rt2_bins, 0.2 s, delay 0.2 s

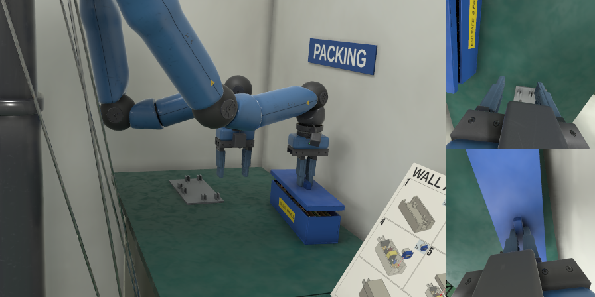R 582 -9 112, 0 0 -100, 99 -12 0, 13. L 421 100 112, 0 0 -100, -100 0 0, 60. Base. Camera -51 -1190 511, 31 92 -24, 95 -31 5

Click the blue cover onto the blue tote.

0 128 128 126 128 128 128 254 128 128 128 128 128 128 92 128 128 128
